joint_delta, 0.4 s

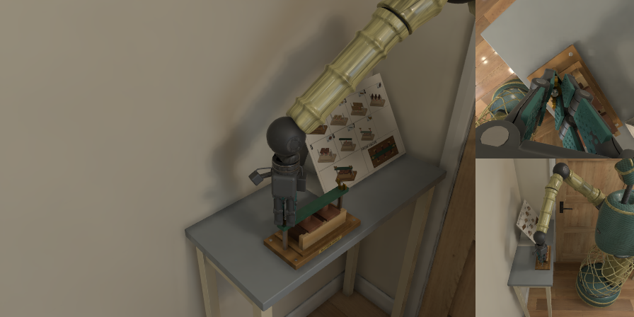R joints 132 1 39 98 -40 -49 34, 708 90 129, 1 -1 -100, 38 -92 1, 13. Torso joints 644. Camera 301 778 805, 53 -66 -53, -80 -59 -6

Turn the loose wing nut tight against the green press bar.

R529459452499588531711494
